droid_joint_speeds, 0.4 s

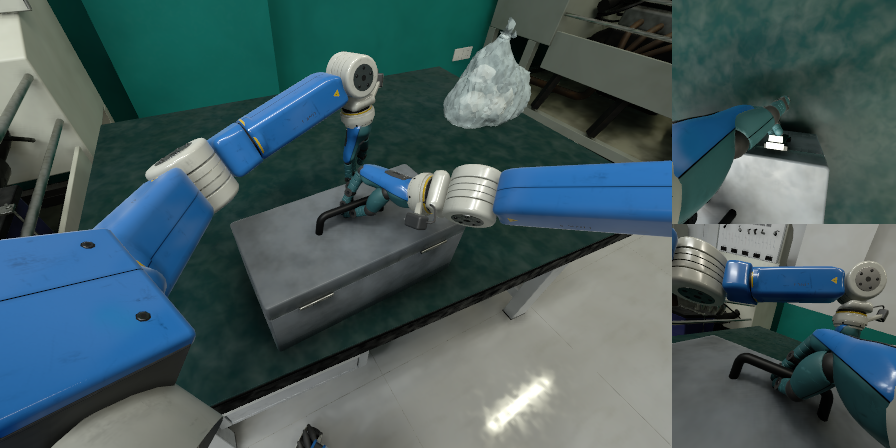R joints 98 33 -103 95 -115 -5 -116, 505 202 951, -21 57 -80, 54 75 39, 0, tips 15 41 123, 22 47 124, 5 44 120. L joints 60 44 -37 70 -104 99 -49, 671 188 924, 13 -74 -66, 16 -64 75, 0, tips 65 -95 79, 24 -81 105, 10 -89 110. Torso joints 550. Base. Camera 126 35 1342, 62 31 -72, 44 -90 0

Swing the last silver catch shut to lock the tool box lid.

[0.06, 0.10, 0.01, 0.12, 0.01, 0.02, 0.02, 1.00, -0.007, -0.072, 0.030, 0.007, 0.069, 0.025, -0.002, 0.033, 0.008, 0.18, -0.01, -0.03, -0.50, 0.00, -0.01, -0.38, 1.00, 0.000, 0.000, 0.000, 0.000, 0.000, 0.000, -0.003, 0.009, 0.001, 0.000, -0.001, 0.000, -0.001]
